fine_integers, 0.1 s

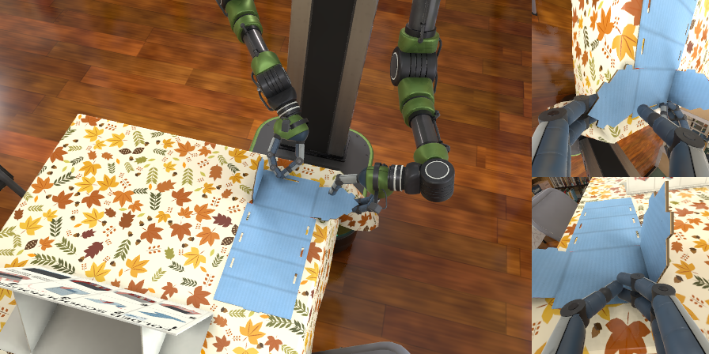R 449 -24 25, 80 -1 -61, -1 -100 0, 0, tips 0 -6 144, 12 4 146, -12 2 145. L 499 146 44, -1 -57 -82, -1 -82 57, 46, tips 0 32 146, 12 -31 147, -12 -31 147. Base. Camera 1273 120 1113, -59 -13 -80, -25 97 3
44875,-2383,2456,28093,-191,13932,0,0,-551,14391,1151,401,14559,-1151,220,14482,49872,14582,4384,25317,-167,-21,4614,0,3217,14555,1152,-3114,14694,-1151,-3101,14682,0,0,0

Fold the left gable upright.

44747,-2387,1762,28172,-174,13758,0,0,-522,14382,1151,369,14554,-1151,252,14530,49880,11930,8828,25294,-185,-50,4603,0,3222,14550,1152,-3080,14688,-1151,-3097,14679,1,14,2
